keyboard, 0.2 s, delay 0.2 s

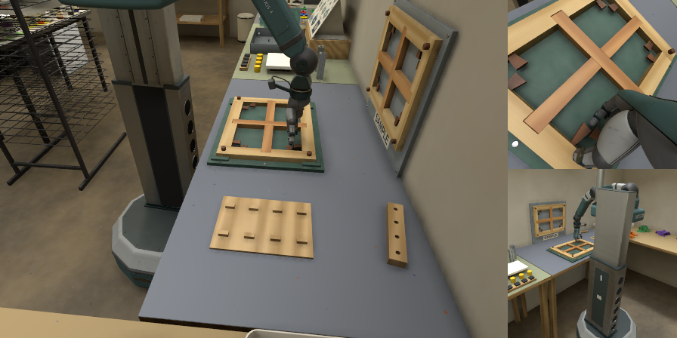R 121 517 811, -6 80 -60, 7 60 80, 28, tips 15 17 124, 15 77 125, 7 44 75. Base. Camera 1366, 1 62 79, 100 -1 0

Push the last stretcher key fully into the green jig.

> s2
